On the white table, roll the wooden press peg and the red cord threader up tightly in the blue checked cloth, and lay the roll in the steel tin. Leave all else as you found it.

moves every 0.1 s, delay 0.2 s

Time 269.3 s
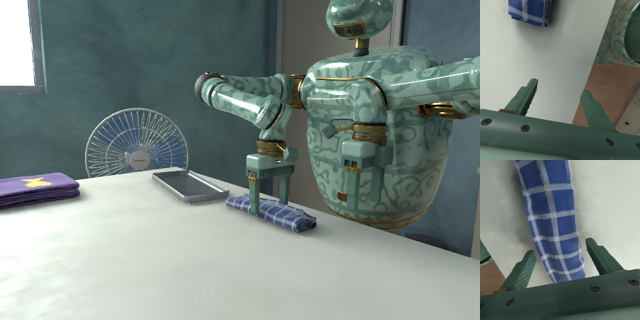C510 R518566462500600500421500439080e479496521 L562553432500600500579500561070e617487386

R501501501
hold
R500499500500500500469
hold
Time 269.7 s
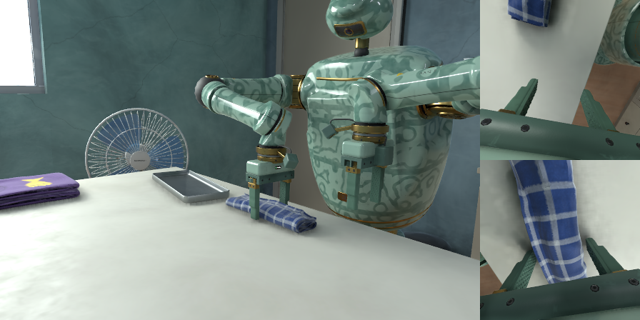C510 R518568462500600500421500439080e479497521 L562553432500600500579500561070e617487386

hold
hold
R501500500500500500492
hold
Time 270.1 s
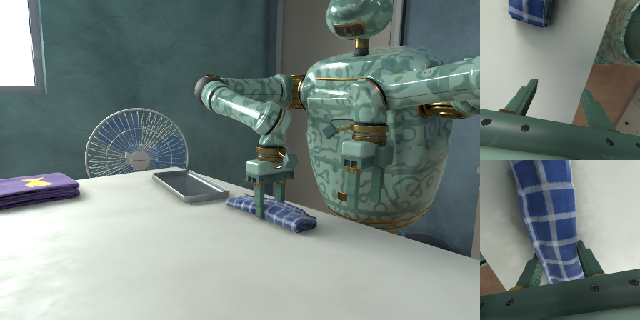C510 R518568461500600500421500439049e479497521 L562553432500600500579500561070e617487386

hold
R500500501
hold
R500500500500500500496
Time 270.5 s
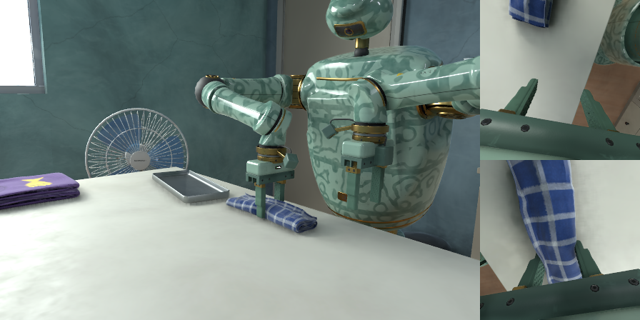C510 R518568461500600500421500439044e479497521 L562553432500600500579500561070e617487386

R500500500500500500508
hold
hold
hold
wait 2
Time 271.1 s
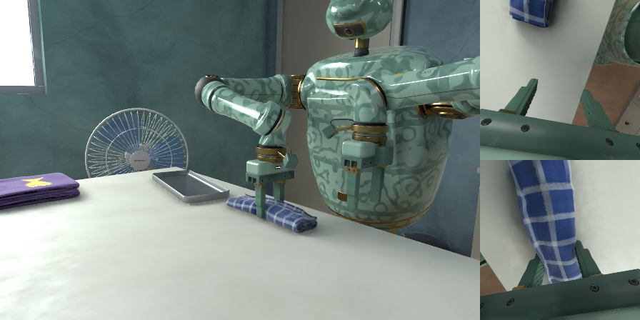C510 R518568461500600500421500439044e479497521 L562553432500600500579500561070e617487386

R500494501
R500488501
R498480503
R494474508e495487510
R486474517
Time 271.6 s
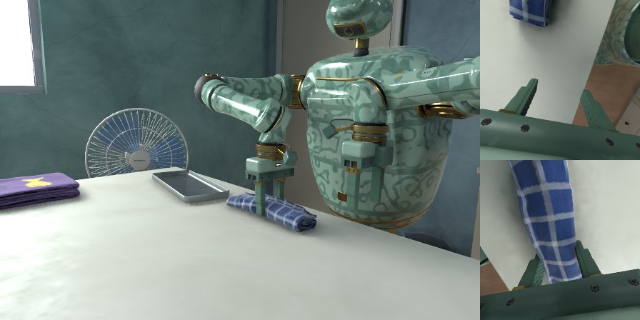C510 R518565462500600500421500439044e479496521 L562553432500600500579500561070e617487386

R478479526500501500500
R472487534500502500500
R469494539501503500500
R467499540501503500500
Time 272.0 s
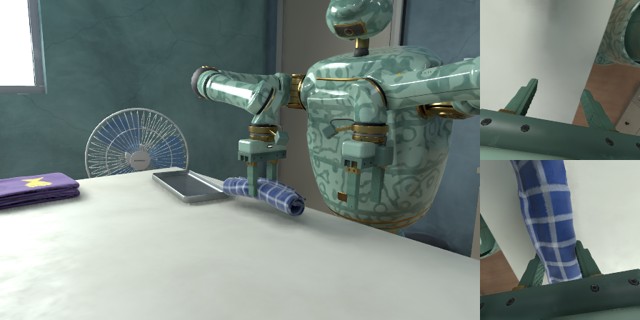C510 R511555470500600499420500440044e473489535 L562553432500600501579500561070e617487386

R466500540501504500500
R466501541501504500500
R466500541500503500500
R466500541500503500500
